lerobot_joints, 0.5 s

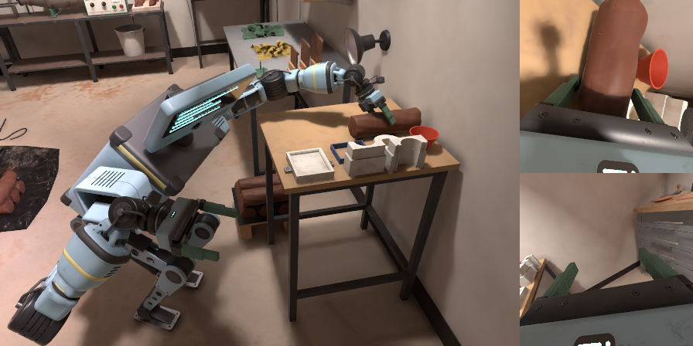R joints 50 80 40 138 59 -61 -132, 532 -383 948, 99 8 -8, 8 -100 -4, 110. L joints -22 135 75 48 -72 60 40, 815 455 804, 64 -12 -76, 45 -74 50, 94. Torso joints 88. Base. Camera 807 -878 1507, -28 75 -59, 94 32 -4
{"right_j1.pos": 49.7, "right_j2.pos": 80.3, "right_j3.pos": 39.5, "right_j4.pos": 138.3, "right_j5.pos": 58.9, "right_j6.pos": -61.3, "right_j7.pos": -132.5, "right_grip.pos": 100, "left_j1.pos": -22.4, "left_j2.pos": 135.5, "left_j3.pos": 74.8, "left_j4.pos": 48.1, "left_j5.pos": -72.5, "left_j6.pos": 60.4, "left_j7.pos": 40.5, "left_grip.pos": 85, "t1.pos": 88.1, "forward.pos": 0.0, "left.pos": 0.0, "turn_left.pos": 0.0}

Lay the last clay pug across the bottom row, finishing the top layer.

{"right_j1.pos": 49.7, "right_j2.pos": 80.3, "right_j3.pos": 39.5, "right_j4.pos": 138.3, "right_j5.pos": 58.9, "right_j6.pos": -61.3, "right_j7.pos": -132.5, "right_grip.pos": 100, "left_j1.pos": -22.4, "left_j2.pos": 135.6, "left_j3.pos": 75.0, "left_j4.pos": 47.6, "left_j5.pos": -72.1, "left_j6.pos": 60.6, "left_j7.pos": 40.2, "left_grip.pos": 60, "t1.pos": 88.1, "forward.pos": 0.0, "left.pos": -0.1, "turn_left.pos": 0.0}
